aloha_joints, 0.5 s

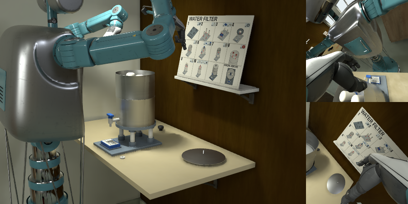R joints 107 53 -63 109 -99 95 -137, 491 -237 497, -1 -1 -100, 99 17 -1, 72, tips 15 -12 123, 15 106 124, 6 44 75. L joints 105 41 -75 95 136 -103 -74, 386 166 438, 0 0 -100, 77 64 0, 47, tips 16 -16 124, 24 -78 125, 6 -78 125. Torso joints 316. Base. Camera -384 -1434 618, 53 82 -23, 84 -54 1
[1.827, 0.715, -1.304, 1.650, 2.367, -1.793, -1.286, 0.49, 0.016, -0.016, 0.124, 0.024, -0.078, 0.125, 0.006, -0.078, 0.125, 1.869, 0.932, -1.104, 1.899, -1.729, 1.664, -2.389, 0.75, 0.015, -0.012, 0.123, 0.015, 0.106, 0.124, 0.006, 0.044, 0.075, 0.316, 0.000, 0.000, 0.000]

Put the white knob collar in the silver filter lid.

[1.826, 0.718, -1.304, 1.648, 2.366, -1.796, -1.290, 0.49, 0.016, -0.016, 0.124, 0.024, -0.077, 0.125, 0.006, -0.079, 0.125, 1.870, 0.927, -1.105, 1.897, -1.731, 1.665, -2.386, 0.75, 0.015, -0.012, 0.123, 0.015, 0.106, 0.123, 0.006, 0.044, 0.075, 0.316, -0.039, -0.116, 0.000]
